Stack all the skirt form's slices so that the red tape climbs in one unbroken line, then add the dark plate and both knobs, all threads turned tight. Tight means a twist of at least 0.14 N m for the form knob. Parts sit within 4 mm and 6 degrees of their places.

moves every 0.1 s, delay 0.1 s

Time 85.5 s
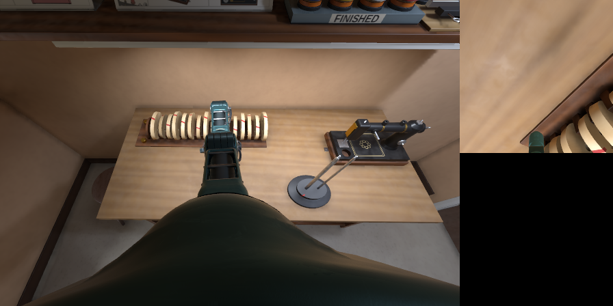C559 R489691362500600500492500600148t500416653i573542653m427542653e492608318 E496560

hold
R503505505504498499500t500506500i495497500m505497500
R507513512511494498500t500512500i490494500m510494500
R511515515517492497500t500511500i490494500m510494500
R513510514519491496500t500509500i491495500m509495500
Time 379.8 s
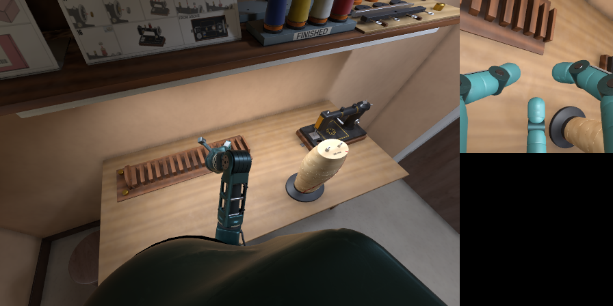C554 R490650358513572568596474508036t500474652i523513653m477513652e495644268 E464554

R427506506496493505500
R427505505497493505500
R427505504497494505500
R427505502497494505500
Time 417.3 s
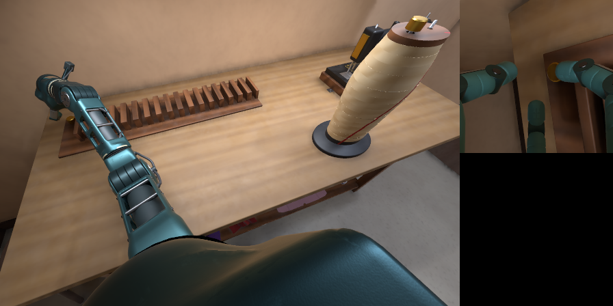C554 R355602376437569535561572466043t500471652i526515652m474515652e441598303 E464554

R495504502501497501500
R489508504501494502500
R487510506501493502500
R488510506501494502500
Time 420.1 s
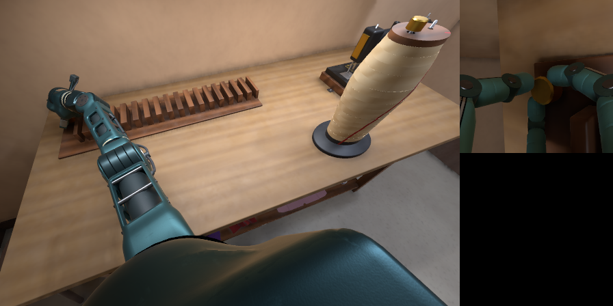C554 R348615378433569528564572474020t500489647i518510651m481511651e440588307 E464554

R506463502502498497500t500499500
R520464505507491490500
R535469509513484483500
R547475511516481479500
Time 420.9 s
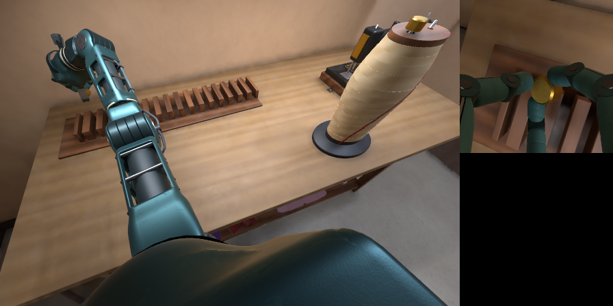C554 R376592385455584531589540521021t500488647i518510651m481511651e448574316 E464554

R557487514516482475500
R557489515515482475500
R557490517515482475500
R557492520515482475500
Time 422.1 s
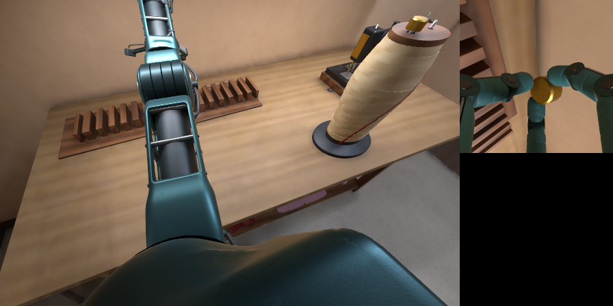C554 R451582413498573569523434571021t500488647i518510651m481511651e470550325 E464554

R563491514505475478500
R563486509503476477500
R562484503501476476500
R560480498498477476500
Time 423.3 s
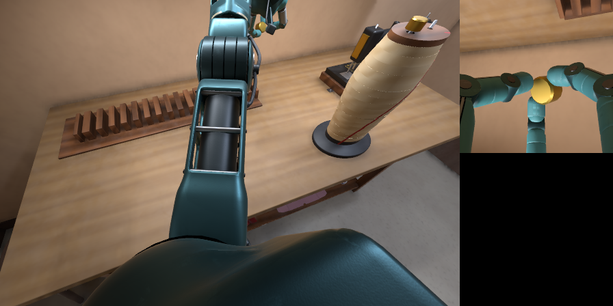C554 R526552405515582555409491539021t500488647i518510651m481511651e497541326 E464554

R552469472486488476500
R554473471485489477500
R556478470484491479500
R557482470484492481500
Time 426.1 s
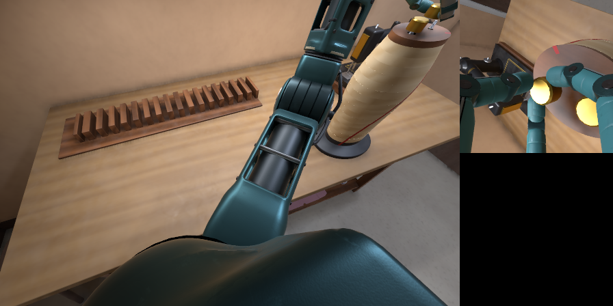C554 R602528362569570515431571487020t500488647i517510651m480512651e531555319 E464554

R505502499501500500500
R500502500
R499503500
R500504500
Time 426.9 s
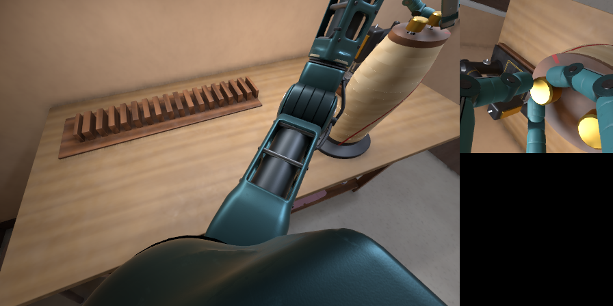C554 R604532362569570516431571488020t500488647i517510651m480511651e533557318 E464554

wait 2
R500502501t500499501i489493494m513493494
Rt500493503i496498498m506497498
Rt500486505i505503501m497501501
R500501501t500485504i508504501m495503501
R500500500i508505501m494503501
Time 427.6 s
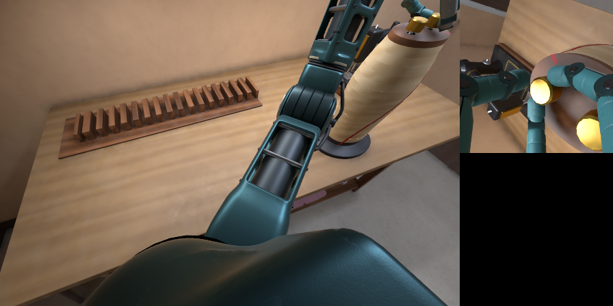C554 R604532362569570516431571488026t500481650i519511651m480512651e533558318 E464554

R499498499i506503501
R495494498i502501501
R490490498
R487487498
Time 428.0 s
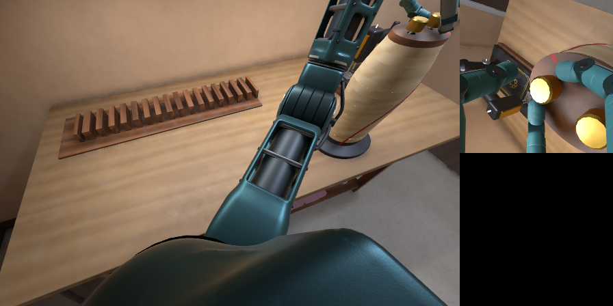C554 R603531362569571516430571488043t500471652i526515652m474515652e533558318 E464554

R487487498m501500500
R492492498
hold
hold
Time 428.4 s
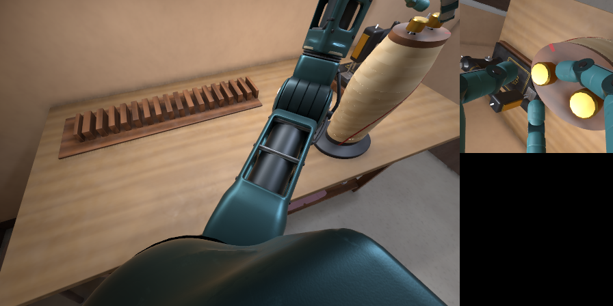C554 R599527361569570516431571488042t500471652i526515653m475515652e531555319 E464554

R500500500
hold
R500497500
R500494500e500494500
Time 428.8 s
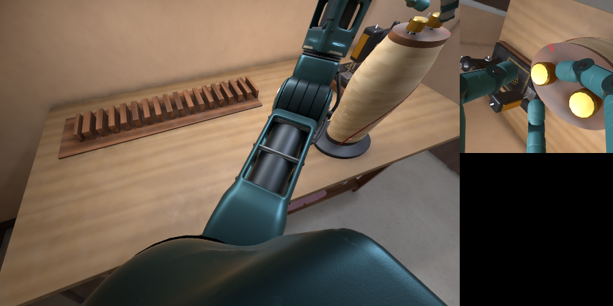C554 R599527361569570516431571488042t500471652i526515653m475515652e531555319 E464554

R500490499e500491500
R500487499e499487501
R500484500e500484500
R500479500e500479500
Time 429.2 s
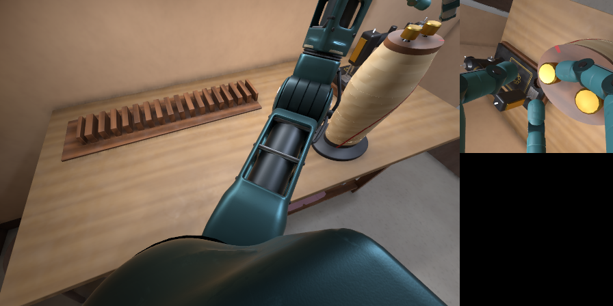C554 R599526361569570516431571488042t500471652i526515653m475515652e531555319 E464554

R500475500e500476500
R500473500e500473500
R499473500e500473500
R499475500e500475500
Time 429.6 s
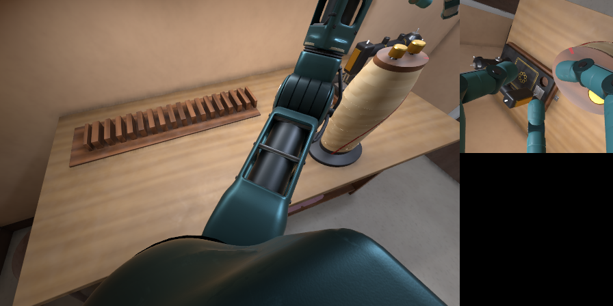C554 R599525361569570516431571488042t500471652i526515653m475515652e531555319 E464554

R500479500e500479500
R500480500e500480500
R500481500e500481500
R500480500e500481500
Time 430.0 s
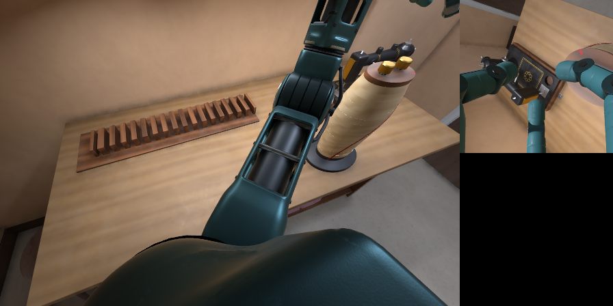C554 R599525361569570516431571488042t500471652i526515653m475515652e531554319 E464554

R500479500e500479500
R500479500e500480500
R500479500e500479500
R500479500e500479500
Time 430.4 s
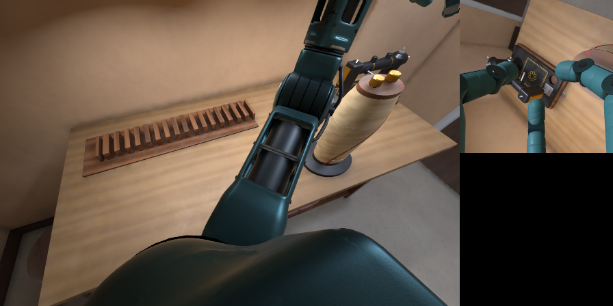C554 R599525361569570516431571488042t500471652i526515653m475515652e531554319 E464554

R500480499e500480500
R499482499e500482501
R499480500e500480500
R500481500e500481500
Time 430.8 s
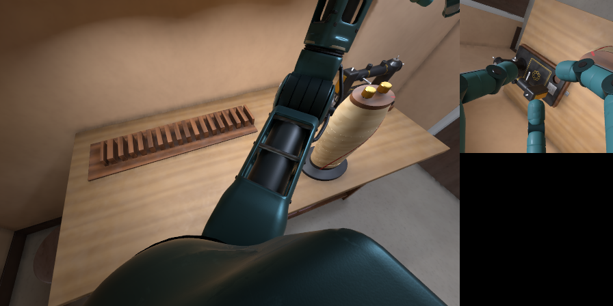C554 R599525361569570516431571488042t500471652i526515653m475515652e531554319 E464554

R500483500e500483500
R500484500e500485500
R500481500e500481500
R500481500e500482500
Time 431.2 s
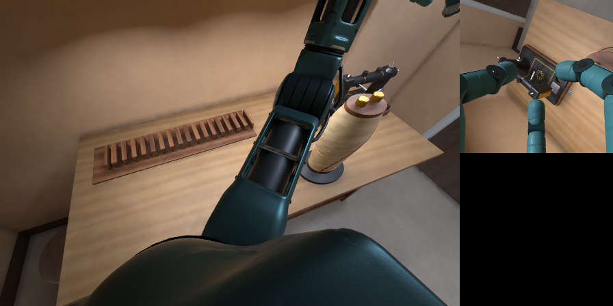C554 R599525361569570516431571488042t500471652i526515653m475515652e530554319 E464554

R500480500e500481500
R500478500e500478500
R500477500e500477500
R499477499e500477500
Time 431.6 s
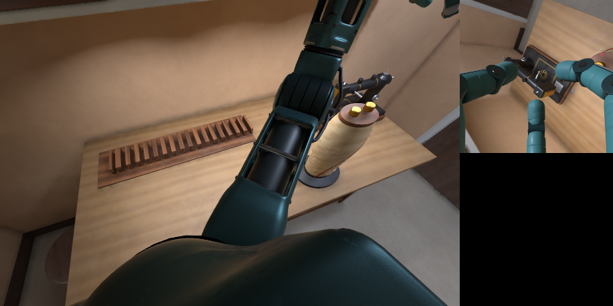C554 R599525361569570516431571488042t500471652i526515653m475515652e531554319 E464554

R499480499e500481500
R500482500e500482500
R500484500e501484500
R500481500e500481500
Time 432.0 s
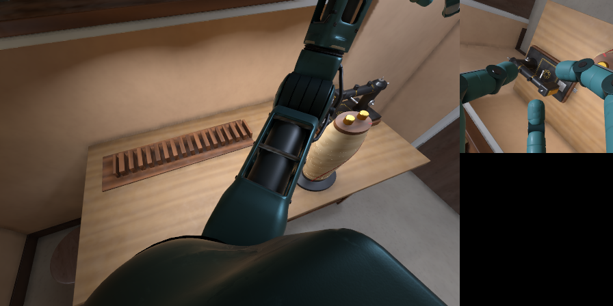C554 R599525361569570516431571488042t500471652i526515653m475515652e531554319 E464554

R500479500e500479500
R500479500e500479500
R500481500e500481500
R500483500e500483500
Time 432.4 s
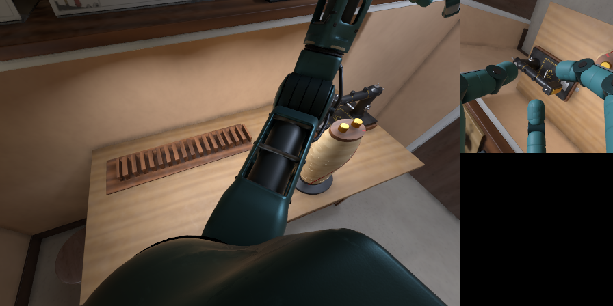C554 R599525361569570516431571488042t500471652i526515653m475515652e531554319 E464554

R500486500e499486501
R499489500e500490501
R499494500
hold
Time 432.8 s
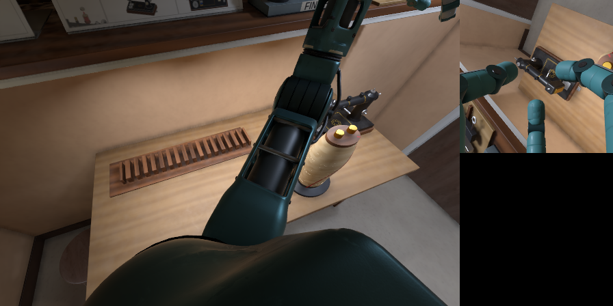C554 R599527361569570516431571488042t500471652i526515653m475515652e531556319 E464554

R500500500
hold
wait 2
B500500496
B500500485
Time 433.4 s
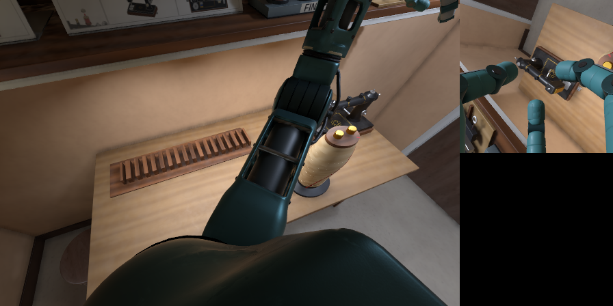C554 R599527361569570516431571488042t500471652i526515653m475515652e531555319 E464554

B500500471
R502499499 B500500457
R503500498 B500500446
B500500436
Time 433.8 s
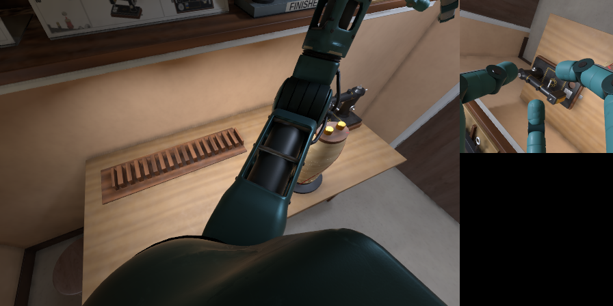C554 R599527361569570516431571488042t500471652i526515653m475515652e531555319 E464554

B500500429
R501499499 B500500425
B500500424
B500500424
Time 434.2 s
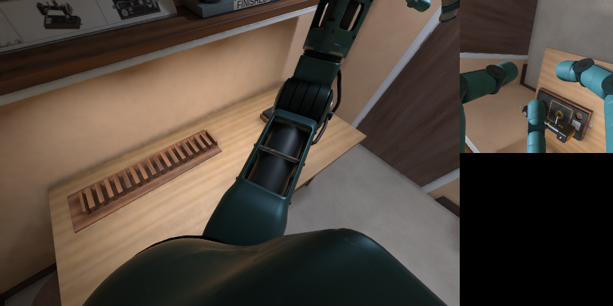C554 R599527361569570516431571488042t500471652i526515653m475515652e531555319 E464554

B500500427
B500500433
B500500442
R498499500 B500500452
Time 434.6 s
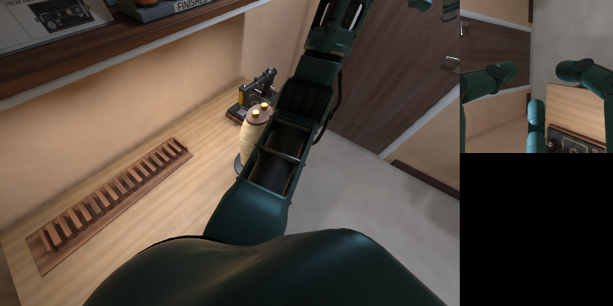C554 R599527361569571516430571488042t500471652i526515653m475515652e531555319 E464554

B500500463
B500500477
R498500501 B500500491
R497500501
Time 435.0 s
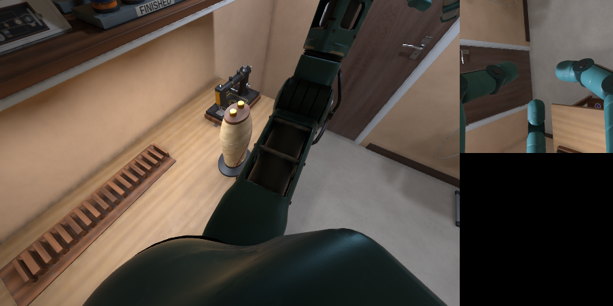C554 R599527361569571516430571488042t500471652i526515653m475514652e531555319 E464554

hold
hold
hold
hold
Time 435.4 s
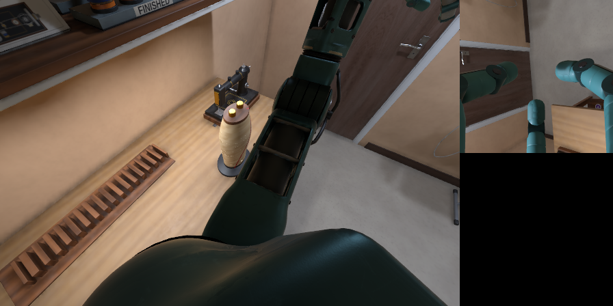C554 R599527361569570516431571488042t500471652i526515653m475514652e531555319 E464554

R489511507498498503500
R475522516495495506500
R462533524493493509500
R454540527492491511500
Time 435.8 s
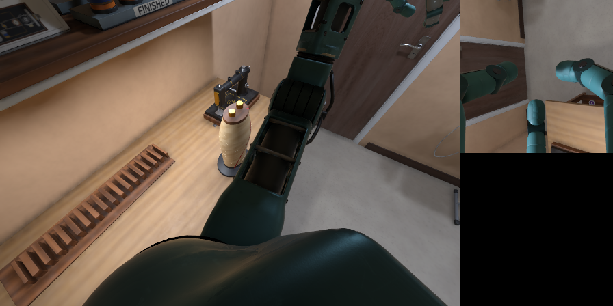C554 R594531364566574516428567483042t500471652i526515653m475514652e528557321 E464554

R449544528491489512500
R449545527491488513500
R450546526491488514500
R450546525492487513500
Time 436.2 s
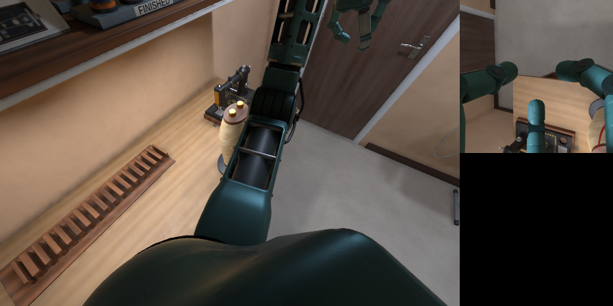C554 R573550375550585515422552464042t500471652i526515653m475514652e518564324 E464554

R449547524492487512500
R447547523492487512500
R446547521493487512500
R446546519494487512500
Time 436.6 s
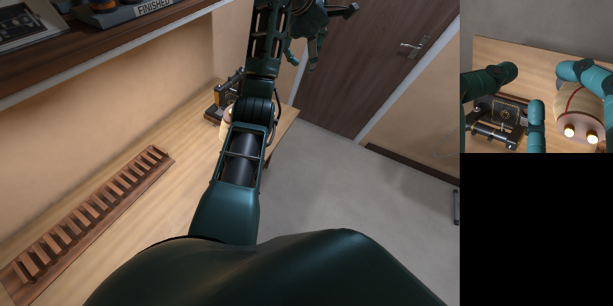C554 R550570386531594511423532444042t500471652i526515653m475514652e509571327 E464554

R446546516494487512500
R447547515494487512500
R448547513494487511500
R451545511495488510500
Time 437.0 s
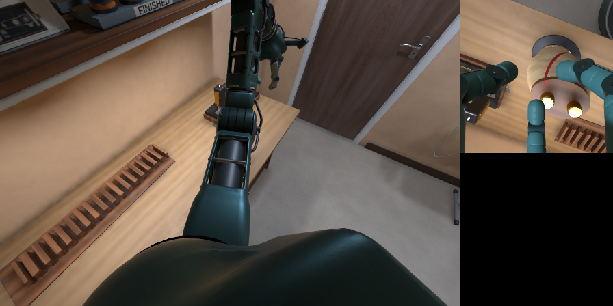C554 R527590393513599506432513428042t500471652i526515653m475514652e501578327 E464554

R461537508496490508500
R473527505498493506500
R486514501499496503500
R496504500
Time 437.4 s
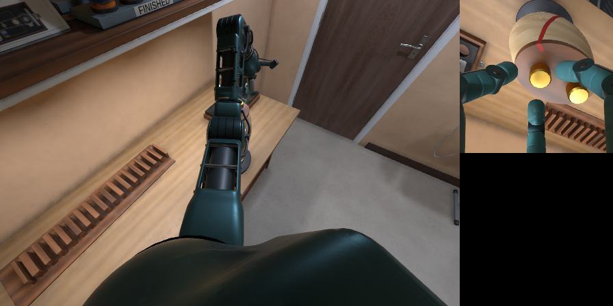C554 R510607396501600500442501418042t500471652i526515653m475514652e496584326 E464554

hold
hold
hold
R499506498t500502500i497498500m502499500
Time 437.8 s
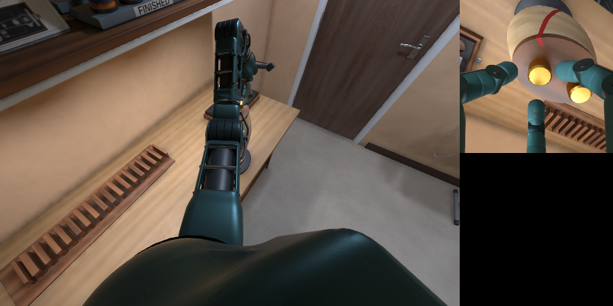C554 R508608396500600500443500418042t500471652i526515653m475514652e495585326 E464554

R498513496500501501500t500503499i495497498m504497498
R498517497t500512496i485491493m515491494
R499515499500500500500t500502500i497498499m503498499
R500509500t500508497i490494496m510494496
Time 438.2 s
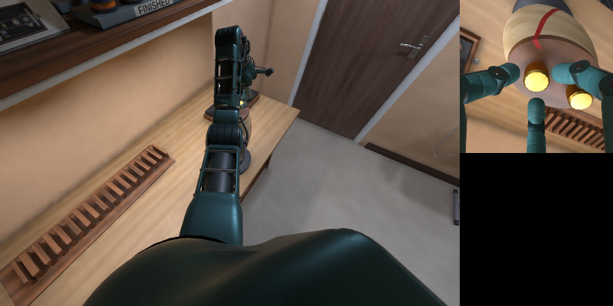C554 R508612395500600500443500418031t500475651i520512651m480512650e495589324 E464554

Rt500495502i506503503m494503503
Rt500496502i506504503m493504503
Rt500494503i508504504m492505504
R501501499t500498501i503502501m497502501
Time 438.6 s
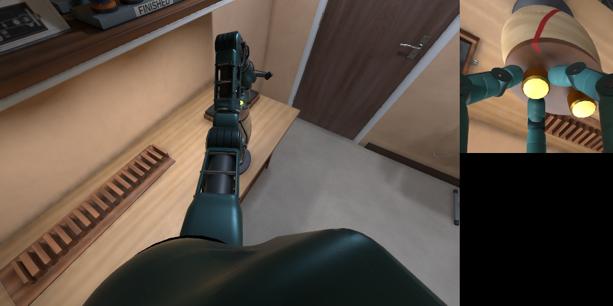C554 R508614395500600500443500418032t500475652i521512651m479512651e495590324 E464554

R504501491
R507501486i499499499m501499499
R508501495
R507501509
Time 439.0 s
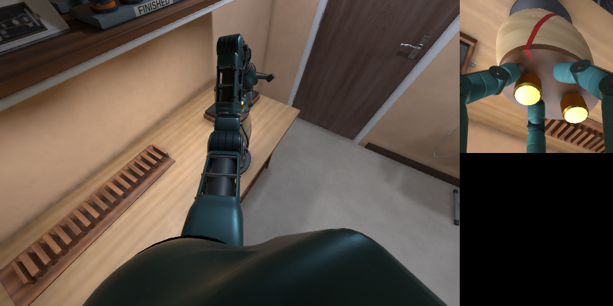C554 R509615392500600500443500418037t500473653i524514653m476514653e496594323 E464554

R506500522
R504500527m504498499
R497500517m506497499
R487500502
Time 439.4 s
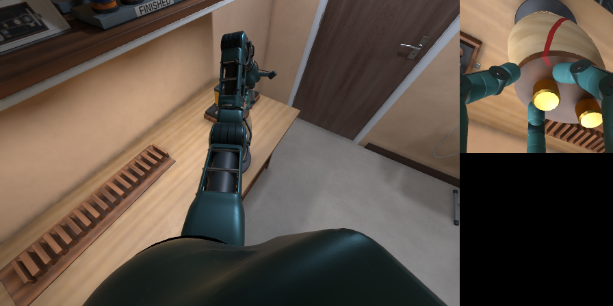C554 R512615399500600500443500418038t500474653i523513652m475515653e498586325 E464554

R477499491m501500500
R471499486
R478500487i496498499
R495500489i495497499
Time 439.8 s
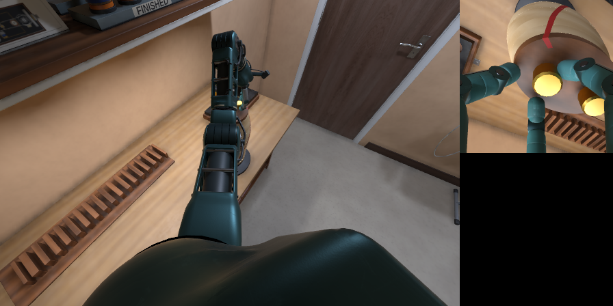C554 R504615397500600500443500418039t500473653i527516653m478513652e492589325 E464554

R515501486i498499500
R526501484
R526501486t500503499
R516499496t500506498
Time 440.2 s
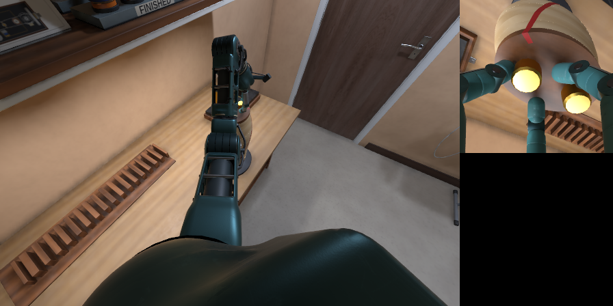C554 R508615391500600501443501418039t500469654i522513653m478513652e495595321 E464554

R506498514t500502499
R501500528
R500500530
R499502521
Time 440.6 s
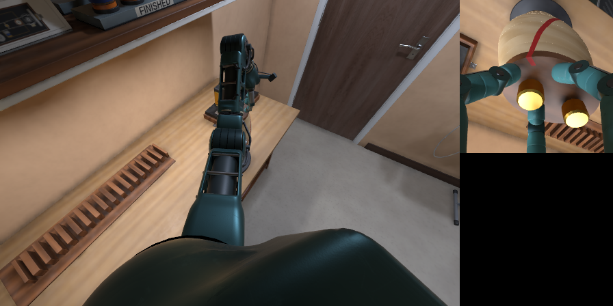C553 R511615397500600500443500418039t500474652i522513653m473516654e498589326 E464554

R489501504
R477499489
R472498485
R475499487
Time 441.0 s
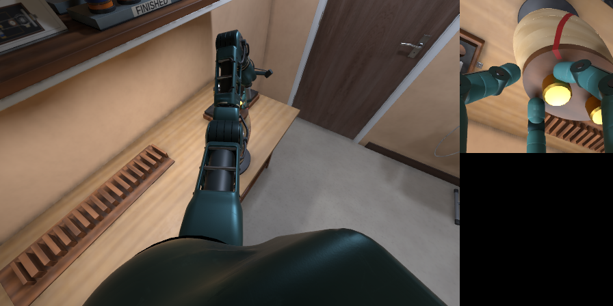C554 R507616398500600500443500418038t500474652i526515654m477513652e493587324 E464554

R495500488i495497498
R516502487i498499499
R526501485
R527501484t500502500i501500500
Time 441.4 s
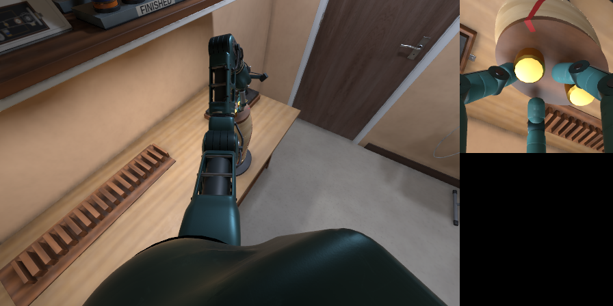C554 R505615393500600501443501418037t500472653i522513652m477513652e495593323 E464554

R516499496t500505499
R505498513t500502500
R501499527
R502500532
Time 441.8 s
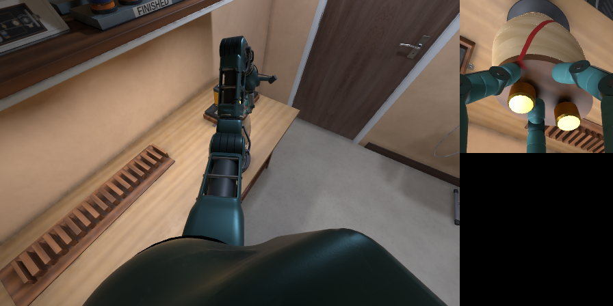C553 R510615393499600500443499418038t500474652i523513652m475515653e496593324 E464554

R498502520
R489501503
R478499490
R471498485
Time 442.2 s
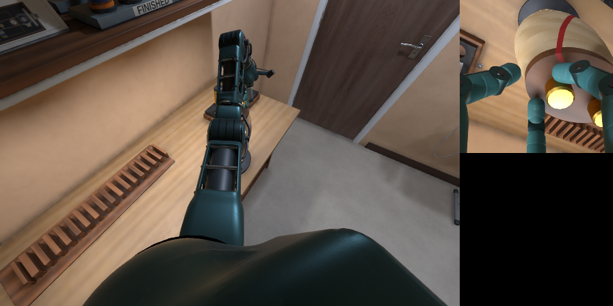C554 R509616399500600499443500418036t500474652i523513652m477513653e495585324 E464554

R477499486
R494500489i495497499
R515502487i498499500
R527501484
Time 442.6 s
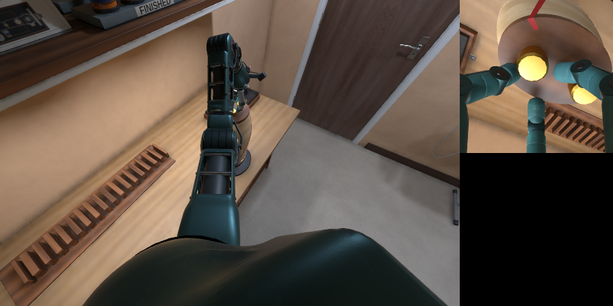C554 R503615395500600501443501418036t500474653i523514652m477513652e493592324 E464554

R527501486
R516500495
R506498513
R501499528
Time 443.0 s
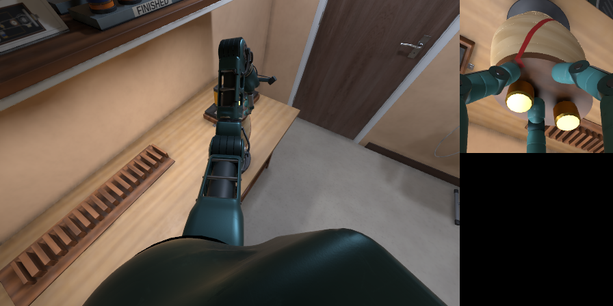C554 R510616391500600500443500418036t500474653i523513653m477513653e496595322 E464554

R500500531
R499502521m505497498
R489501503
R477499489m501500500
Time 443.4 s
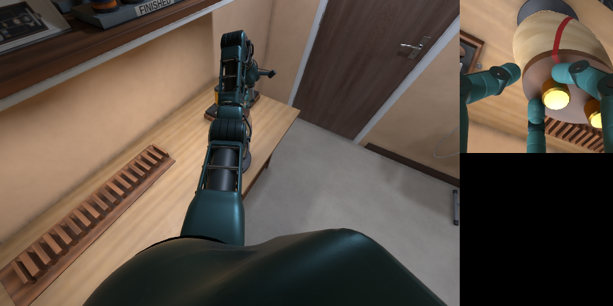C554 R511616400500600499443499418036t500474653i522513653m477513652e497584325 E464554

R472498485
R475499487
R495500489i495497498
R516502487i499499499
